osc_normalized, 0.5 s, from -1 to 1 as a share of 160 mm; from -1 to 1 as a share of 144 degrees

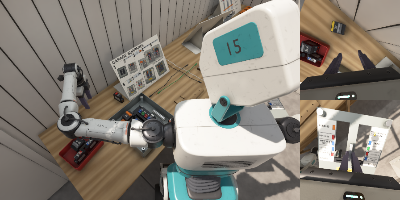R 342 -361 188, 0 0 -100, 0 -100 0, 12. L 384 618 137, 0 -1 -100, 100 2 0, 66. Base. Camera -225 250 946, 60 0 -80, -2 -100 -1

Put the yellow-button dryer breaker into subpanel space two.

[0.000, 0.000, 0.000, 0.000, 0.000, 0.000, 1.00, -0.233, 0.589, -0.172, -0.001, 0.000, -0.146, -0.04, 0.000, 0.000, 0.000]
